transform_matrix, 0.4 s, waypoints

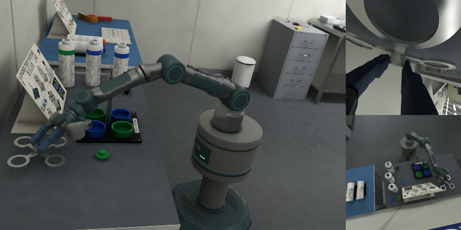R 958 56 832, 78 38 -50, -44 90 0, 34. Base. Camera 1097 1118 1584, -48 -74 -48, -87 47 15
matrix: -0.450 -0.444 0.775 0.958 -0.222 0.896 0.384 0.056 -0.865 0.001 -0.501 0.832; gripper: 0.034
base: 0.000 0.000 0.000

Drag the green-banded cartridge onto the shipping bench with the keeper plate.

matrix: -0.485 -0.488 0.726 0.861 -0.290 0.873 0.393 0.089 -0.825 -0.020 -0.564 0.942; gripper: 0.024
